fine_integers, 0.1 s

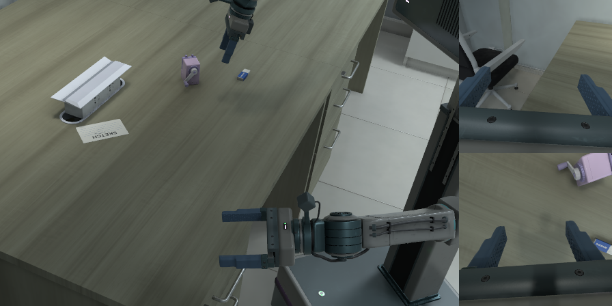R 417 -468 169, 25 -4 -97, -30 -95 -4, 74. L 696 251 205, 91 -39 -16, -40 -91 -6, 110. Camera 1055 957 1013, -35 -71 -61, -93 37 10
41650,-46796,16910,-30781,4729,-4018,7400,69610,25112,20549,21791,-5149,18716,11000

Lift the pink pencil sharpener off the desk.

42630,-47361,16683,-30421,7985,-4743,7400,69607,25131,20546,21772,-5136,18722,11000
